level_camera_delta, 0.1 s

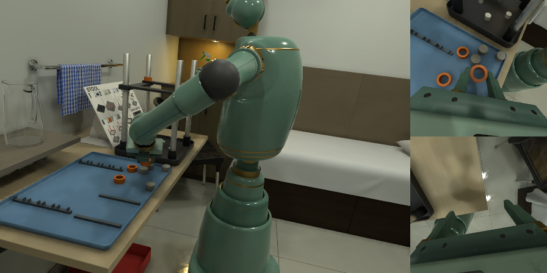R -12 332 1548, 0 100 0, 19 0 98, 110. L -166 384 894, -7 75 66, 99 0 11, 36. Base. Camera 1231, 3 29 96, 99 -11 0

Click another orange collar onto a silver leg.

R500500500 L495453521500512500490 B500500500
